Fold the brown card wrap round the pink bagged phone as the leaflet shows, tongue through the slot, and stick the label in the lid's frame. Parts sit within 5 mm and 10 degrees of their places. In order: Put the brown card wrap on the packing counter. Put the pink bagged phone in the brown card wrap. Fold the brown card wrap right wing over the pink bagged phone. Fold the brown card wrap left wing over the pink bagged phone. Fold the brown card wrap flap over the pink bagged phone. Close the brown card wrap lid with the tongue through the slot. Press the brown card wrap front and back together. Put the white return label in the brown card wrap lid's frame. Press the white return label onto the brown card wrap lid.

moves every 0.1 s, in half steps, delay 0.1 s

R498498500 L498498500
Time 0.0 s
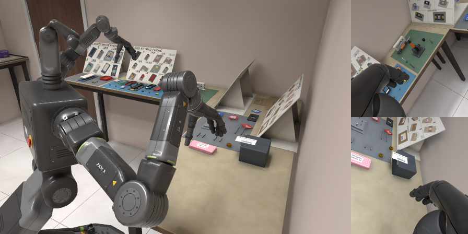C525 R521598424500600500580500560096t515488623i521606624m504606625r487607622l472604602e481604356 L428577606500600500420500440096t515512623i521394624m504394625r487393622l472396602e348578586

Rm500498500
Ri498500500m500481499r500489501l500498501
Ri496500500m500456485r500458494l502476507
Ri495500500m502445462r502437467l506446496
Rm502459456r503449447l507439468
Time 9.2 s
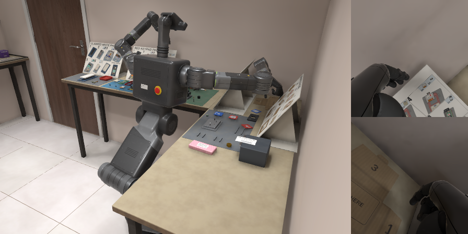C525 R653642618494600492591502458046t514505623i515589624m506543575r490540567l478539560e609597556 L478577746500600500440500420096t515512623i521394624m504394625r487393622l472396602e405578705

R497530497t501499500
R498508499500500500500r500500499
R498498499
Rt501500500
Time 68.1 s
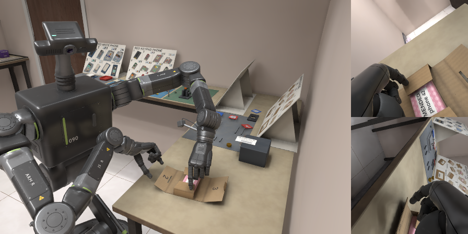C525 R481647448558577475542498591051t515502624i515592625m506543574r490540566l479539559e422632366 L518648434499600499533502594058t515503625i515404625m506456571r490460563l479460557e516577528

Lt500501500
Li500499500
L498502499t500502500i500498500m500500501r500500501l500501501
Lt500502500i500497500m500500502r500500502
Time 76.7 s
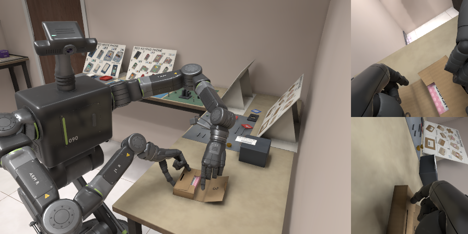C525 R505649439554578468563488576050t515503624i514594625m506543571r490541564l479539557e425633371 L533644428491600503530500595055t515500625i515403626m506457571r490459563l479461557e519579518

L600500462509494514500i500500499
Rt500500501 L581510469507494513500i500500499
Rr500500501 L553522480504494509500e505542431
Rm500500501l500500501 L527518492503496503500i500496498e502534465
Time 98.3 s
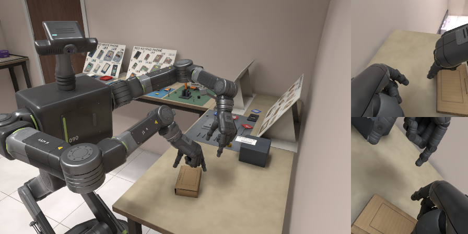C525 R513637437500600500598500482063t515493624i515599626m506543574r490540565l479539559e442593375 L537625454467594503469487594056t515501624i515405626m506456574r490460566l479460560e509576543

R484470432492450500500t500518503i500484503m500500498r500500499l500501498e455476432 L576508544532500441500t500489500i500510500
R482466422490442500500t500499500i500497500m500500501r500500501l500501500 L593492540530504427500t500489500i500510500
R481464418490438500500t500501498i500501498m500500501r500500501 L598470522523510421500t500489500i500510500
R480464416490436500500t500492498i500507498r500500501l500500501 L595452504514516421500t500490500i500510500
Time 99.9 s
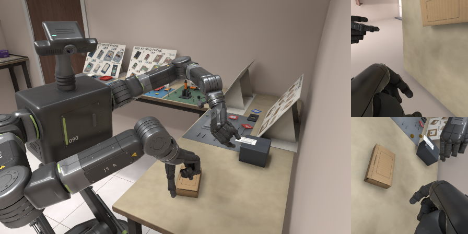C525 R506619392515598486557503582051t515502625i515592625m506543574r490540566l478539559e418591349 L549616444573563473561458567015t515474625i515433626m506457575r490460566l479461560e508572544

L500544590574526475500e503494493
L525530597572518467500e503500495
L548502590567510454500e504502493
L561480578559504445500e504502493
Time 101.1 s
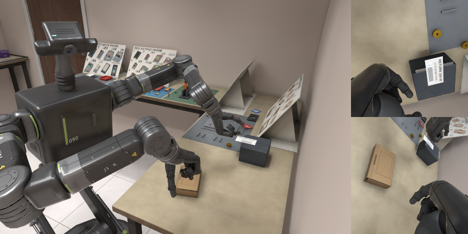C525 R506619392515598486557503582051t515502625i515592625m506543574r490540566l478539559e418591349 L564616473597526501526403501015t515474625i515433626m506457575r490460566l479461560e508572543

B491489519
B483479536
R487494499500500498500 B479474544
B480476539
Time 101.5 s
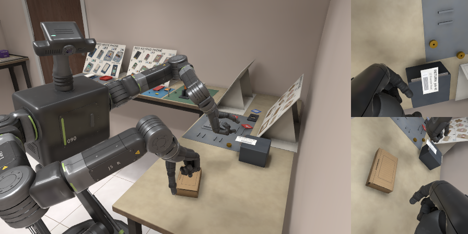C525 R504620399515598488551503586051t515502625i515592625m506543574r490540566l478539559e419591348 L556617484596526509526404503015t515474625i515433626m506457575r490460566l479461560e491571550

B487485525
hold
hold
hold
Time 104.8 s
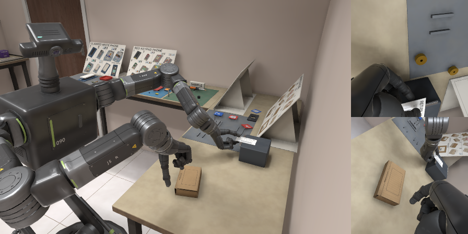C525 R500620404517598488545503589051t515502625i515592625m506543574r490540566l478539559e420591349 L568639490599509514509400501003t515467625i516441626m506456575r490460566l479461560e491583544

Lt500495500i501506500
Lt500495500i501506500
Lt500494500
Lt500497499i500505499r500500499
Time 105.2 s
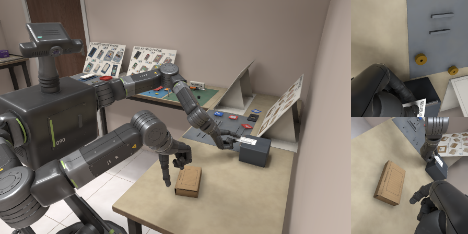C525 R500620404517598488545503589051t515502625i515592625m506543574r490540566l478539559e420591349 L568639490599509514509400501000t515461625i517447626m506456575r490460566l479461560e491583544

Lt501494498i501506498m500500497r500500498l500499498
Lr500500497l501500497
Li501506498m500500497r500500497l501500497
Lm500500497r500500497l500500498
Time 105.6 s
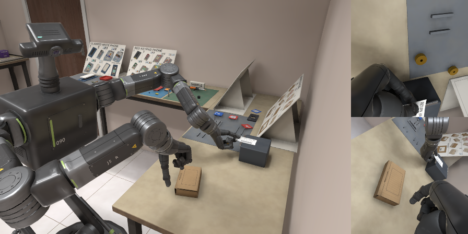C525 R500620404517598488545503589051t515502625i515592625m506543574r490540566l478539559e420591349 L568639490599509514509400501000t515460625i517449626m506456572r490460564l479461558e491583544

hold
L496496499
L496494499m500500498r500499499l500499499
hold
hold
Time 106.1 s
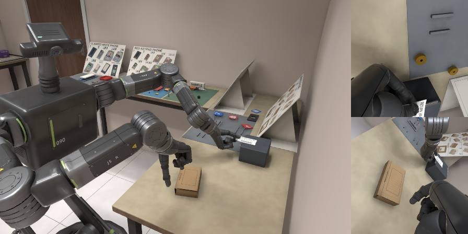C525 R500620404517598488545503589051t515502625i515592625m506543574r490540566l478539559e420591349 L568639490599509514509400501000t515460625i517449626m506456569r490459561l478460556e491583544

hold
L494494499
L494492499
L490488500
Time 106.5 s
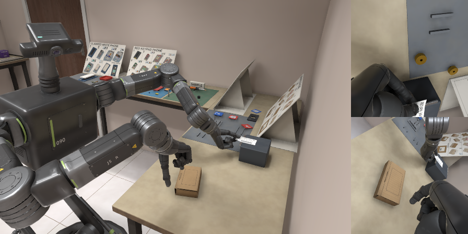C525 R500620404517598488545503589051t515502625i515592625m506543574r490540566l478539559e420591349 L568638490599509514509400501000t515460625i517449626m506456568r490459561l478460555e491582545

L486482501
L484472502
L484462502
L482444502
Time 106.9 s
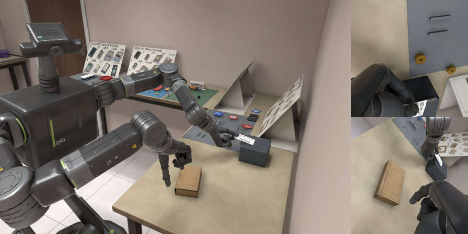C525 R500620404517598488545503589051t515502625i515592625m506543574r490540566l478539559e420591349 L566634490599509514509400501000t515460625i517449626m506456568r490459561l478460555e489581547

L480434503
L484452502
L492478500
hold
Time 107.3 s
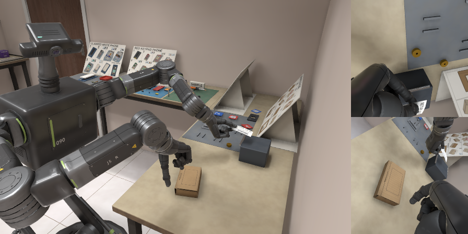C525 R500619404517598488545503589051t515502625i515592625m506543574r490540566l478539559e420591349 L563625491599509514509400501000t515460625i517449626m506456568r490459561l478460555e488579549

hold
hold
R498522499 L482508475506516507500e501494498
R500546498 L466518450512536516500e501492496
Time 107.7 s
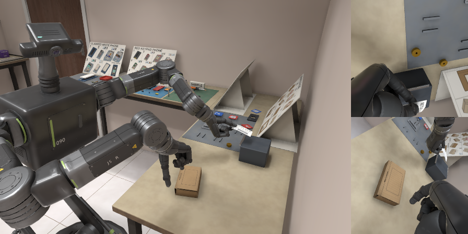C525 R500620404517598488545503589051t515502625i515592625m506543574r490540566l478539559e419592349 L563625491599509513509400501000t515460625i517449626m506456568r490459561l478460555e488579549

R499556496 L451526429515554521500e499488496
R499548496 L440530419516562523500e501492496
R498528499 L429528414516568523500
L421526416513570522500
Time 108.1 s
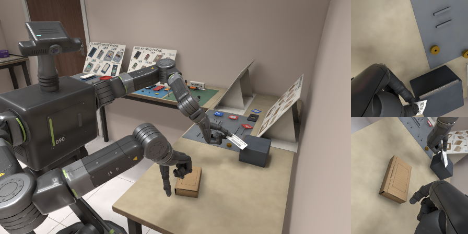C525 R501630404516598488545503589051t515502625i515592625m506543574r490540566l478539559e419597348 L552631475594524478521404485000t515460625i517449626m506456568r490459561l478460555e488577548

L413520418510572518500
L407516419508572515500
L402510422505574511500
R498498499 L399508427502572510500e501494496
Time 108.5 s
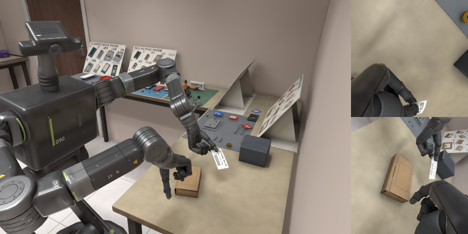C525 R501631404517598488545503589051t515502625i515592625m506543574r490540566l478539559e418597348 L534636456569537438520408467000t515460625i517449626m506456568r490459561l478460555e488578548

L411502443499562506500e501492494
L429498459499546502500
L458496477498526500500
L484498491500510500500
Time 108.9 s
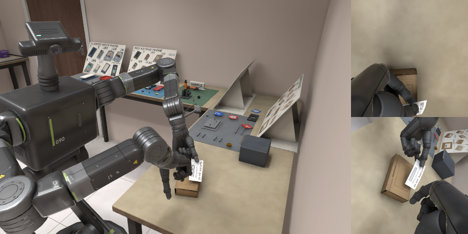C525 R501631404517598488545503589051t515502625i515592625m506543574r490540566l478539559e418597348 L517637445539539417509408461000t515460625i517449626m506456568r490459561l478460555e488576547

hold
hold
hold
hold
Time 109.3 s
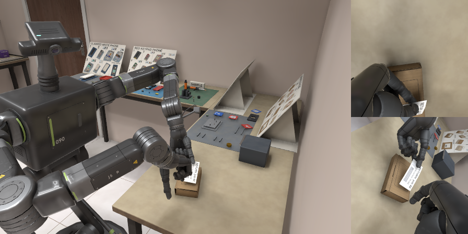C525 R501631404517598488545503589051t515502625i515592625m506543574r490540566l478539559e418597348 L516637444537539416509408461000t515460625i517449626m506456568r490459561l478460555e488576547

R502504508500498500500 L493508504497500497500
R508512519 L490520509494500493500
R513520530 L490524509
R516522533 L495518503497500497500
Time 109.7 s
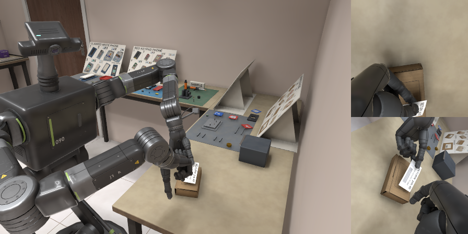C525 R502633406517598489545503589051t515502625i515592625m506543574r490540566l478539559e421598351 L515640445538536415506407463000t515460625i517449626m506456568r490459561l478460555e488579549

R516524533500498500500 L498510499t500495498
R516522533 L498508499
R513518528
R509514521 L496500501
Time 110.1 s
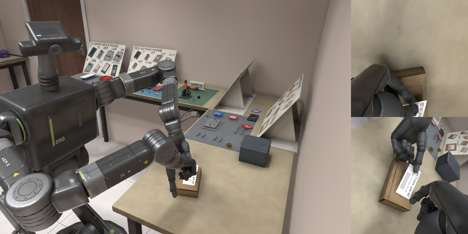C525 R506638413516598489544503590051t515502625i515592625m506543574r490540566l478539559e425600356 L515643445539535415505407464000t515461624i517449625m506456568r490459561l478460555e488580549

R503508512
L498498499
R498496500500498498500
L498498499
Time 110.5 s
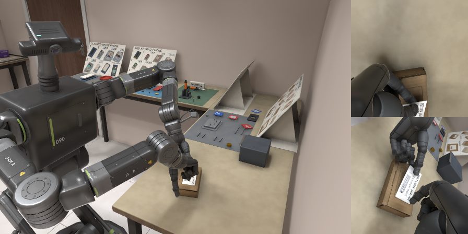C525 R507640415516598489544503590051t515502625i515592625m506543574r490540566l478539559e426601357 L515643446539535415505407464000t515461624i517449625m506456568r490459561l478460555e488580548

hold
hold
R498504509500502500500
R500510518
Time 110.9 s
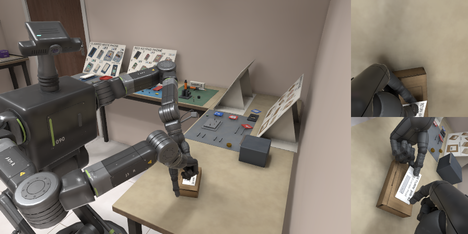C525 R507639415517598488543503590051t515502625i515592625m506543574r490540566l478539559e426601357 L515643446539535415505407464000t515461624i517449625m506456568r490459561l478460555e488580549

R500516527500502500500
R502516526500502500500
R500518518500502500500
R499520506
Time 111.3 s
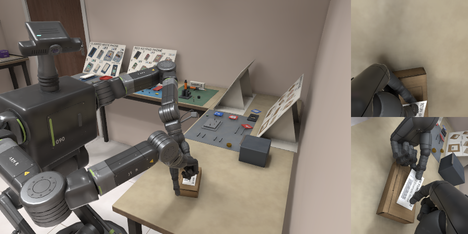C525 R508643420516598488545503589051t515502625i515592625m506543574r490540566l478539559e428603360 L515643446539535415505407464000t515461624i517449625m506456568r490459561l478460555e488580549

R498518500
R498516499
R498512499e500500500
R498512499
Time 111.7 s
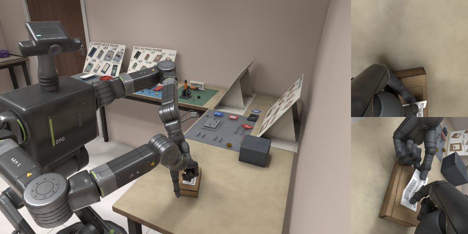C525 R508646421517598489545502589051t515502625i515591625m506543574r490540566l478539559e428604360 L515643445539535415505407464000t515461624i517449625m506456568r490459561l478460555e488580548

R498512499i500501501
Lt500496499i501504499
Lt500499500i500501500
Ri501503500 Lt500501500i500499500
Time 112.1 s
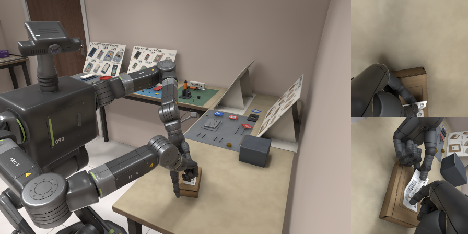C525 R508646421518598490545501589050t515502625i514590626m506543574r490540566l478539559e427604359 L515643445539535415505407464000t515461624i517449626m506456568r490459561l478460555e488580548

Lt500501500
Lt500502500i499497500
Ri501503499 Lt500502499i499495500
Lt500505499i498488500m500500501r500500501l500500501
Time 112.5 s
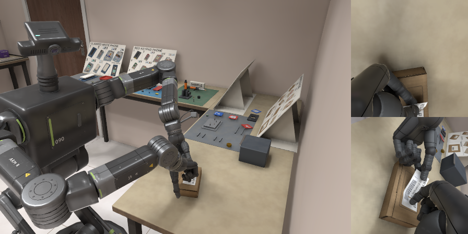C525 R508646421518598490545501589050t515502625i515591626m506543574r490540566l478539559e427604359 L515643446539535415505407464000t514464625i517450625m506456568r490459561l478460555e488580548

Ri501504499 Lt501506500i498482501m500500503r500500502l500500502
Lt500503500i498485498m500500505l501501503
Ri501504500 Li499489498m500500502r500500502
Lt500499500m500500502r500500502
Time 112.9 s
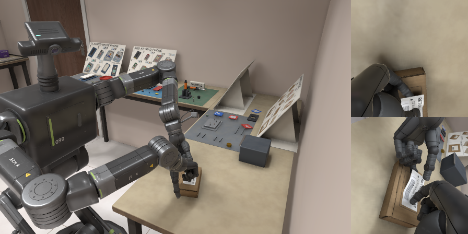C525 R508646421518598490545501589051t515502625i515591625m506543574r490540566l478539559e427604359 L515643445539535415505407464007t515468624i516436625m506456572r490459563l479461558e488580548

L495496505i499495499m500500502l500500501
R498510499 L498494511i498497500r500500502l500500501
L500490518i498498501
L501490522i499500502r500501501
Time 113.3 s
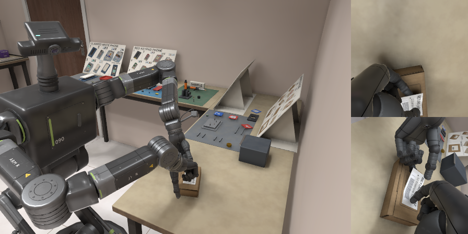C525 R508646421518598490545501589053t515502625i515595625m506543574r490540566l478539559e427604359 L515642446539535415505407464008t515468624i515433624m506456574r490459565l479461559e487580550

Ri501498501 L503486532i500503501
Ri501494502 L505482540502500500500i500505501
Ri501490502 L509472547i500507500
Ri501487502 L508466545i501508499
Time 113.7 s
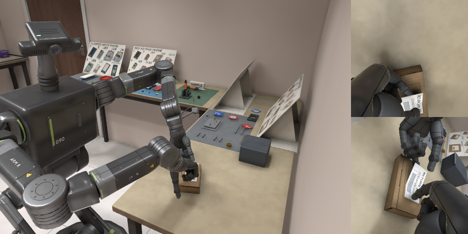C525 R508647421518598490545501589056t515502625i515602624m506543574r490540566l478539559e428604360 L516639453539536415505407463009t515468624i514432626m506456574r490460566l479461559e482582557

Ri501487502 L505472532i501508499
Ri502487502 Li500505499
Ri502487502
Ri502486502
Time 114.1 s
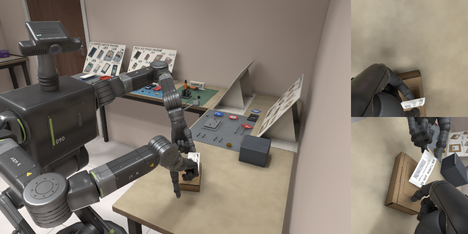C525 R508647422518598490545501589054t515502625i515597625m506543574r490540566l478539559e428604360 L518635458539536415505407463004t515468624i516441625m506456574r490460566l479461559e479583561

hold
Ri502486501 Li500499500
Ri502486501
Ri502486501 Li499498500
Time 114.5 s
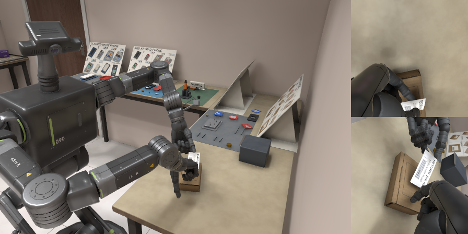C525 R508646422518598490545501589052t515502625i515594625m506543574r490540566l478539559e428604359 L518635458539536415505407463004t515467624i516441625m506456574r490460566l479461559e479583561

L500500498
hold
Li499499500
Li499499501
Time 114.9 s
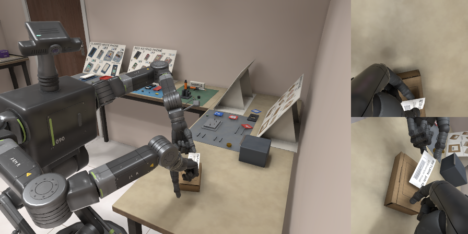C525 R508646422518598490545501589051t515502625i515592625m506543574r490540566l478539559e428604359 L518636458539536415505407463004t515467624i516440625m506456574r490460566l479461559e479583561

Ri501488501
Li499499500
hold
hold
